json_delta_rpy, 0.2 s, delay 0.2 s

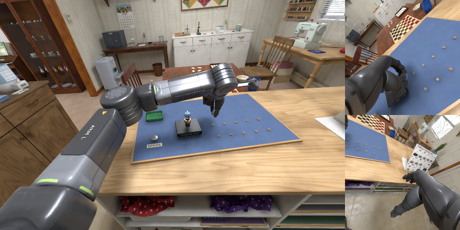R 429 -264 300, 0 0 -100, 100 0 0, 96, tips 15 -12 123, 21 106 124, 4 106 125, -13 107 122, -28 104 102. L 663 172 127, 0 0 -100, -89 -45 0, 19, tips 15 -31 124, 23 -64 125, 7 -65 125, -11 -43 56, -22 -42 51. Base. Head 31 29. Camera 160 53 492, 66 46 -60, 52 -85 -8

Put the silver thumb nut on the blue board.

{"left": {"position": {"x": 8.0, "y": -22.9, "z": -13.3}, "rotation": {"roll": 0.1, "pitch": 0.2, "yaw": -3.0}, "grip": 0.04, "thumb": {"thumb_x": 0.1, "thumb_y": -1.1, "thumb_z": -0.6}}}
